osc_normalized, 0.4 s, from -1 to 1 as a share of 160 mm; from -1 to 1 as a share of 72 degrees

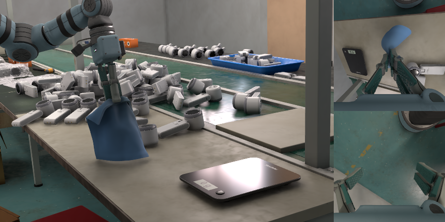R 429 -354 863, 0 0 -100, 0 100 0, 120. L 409 392 921, 20 -19 -96, -67 68 -28, 4. Camera 908 -738 1163, -30 93 -23, 95 29 -6

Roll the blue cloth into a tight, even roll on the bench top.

[0.000, 0.000, 0.000, 0.000, 0.000, 0.000, -1.00, -0.004, 0.005, 0.039, -0.006, -0.002, -0.001, 1.00]
